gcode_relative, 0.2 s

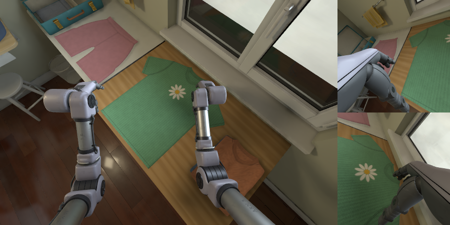R 593 -187 195, 0 0 -100, 100 0 0, 96, tips 15 -12 123, 26 105 124, 5 106 125, -16 106 122, -40 102 103. L 537 315 303, 0 0 -100, -100 0 0, 96, tips 15 12 123, 26 -105 124, 5 -106 125, -16 -106 122, -40 -102 103. Base. Camera 216 -2 921, 36 -1 -93, -4 -100 0

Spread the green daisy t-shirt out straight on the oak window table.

M100 (base) -3.5 -63.7 6.5
